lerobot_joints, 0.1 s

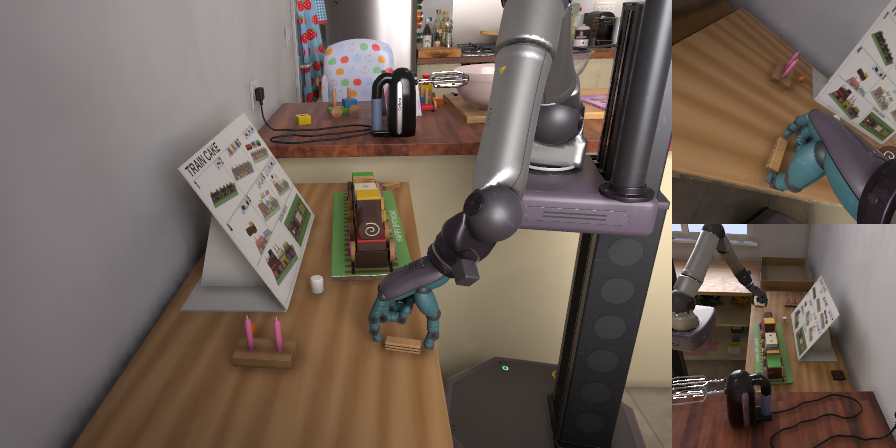R joints -73 47 4 93 -59 47 120, 293 486 20, 0 0 -100, 100 0 0, 42, tips 15 9 124, 15 87 126, 6 44 74, -10 40 66, -21 39 60. Torso joints 644. Base. Camera 203 1124 494, 26 -88 -40, -96 -27 -4
{"j1.pos": -73.1, "j2.pos": 47.4, "j3.pos": 3.7, "j4.pos": 92.6, "j5.pos": -58.7, "j6.pos": 46.6, "j7.pos": 120.0, "grip.pos": 43, "thumb_x.pos": 14.9, "thumb_y.pos": 8.7, "thumb_z.pos": 124.3, "index_x.pos": 14.9, "index_y.pos": 86.9, "index_z.pos": 125.6, "middle_x.pos": 5.9, "middle_y.pos": 43.7, "middle_z.pos": 74.2, "ring_x.pos": -10.2, "ring_y.pos": 40.0, "ring_z.pos": 66.1, "little_x.pos": -21.1, "little_y.pos": 39.4, "little_z.pos": 59.7, "t1.pos": 643.7, "forward.pos": 0.0, "left.pos": 0.0, "turn_left.pos": 0.0}

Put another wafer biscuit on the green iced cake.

{"j1.pos": -73.2, "j2.pos": 48.0, "j3.pos": 3.6, "j4.pos": 92.4, "j5.pos": -58.9, "j6.pos": 46.4, "j7.pos": 120.4, "grip.pos": 38, "thumb_x.pos": 14.9, "thumb_y.pos": 12.7, "thumb_z.pos": 124.3, "index_x.pos": 14.9, "index_y.pos": 83.2, "index_z.pos": 125.6, "middle_x.pos": 5.9, "middle_y.pos": 43.7, "middle_z.pos": 74.3, "ring_x.pos": -10.3, "ring_y.pos": 39.9, "ring_z.pos": 65.9, "little_x.pos": -20.7, "little_y.pos": 39.4, "little_z.pos": 59.9, "t1.pos": 643.7, "forward.pos": -0.1, "left.pos": 0.1, "turn_left.pos": 0.0}
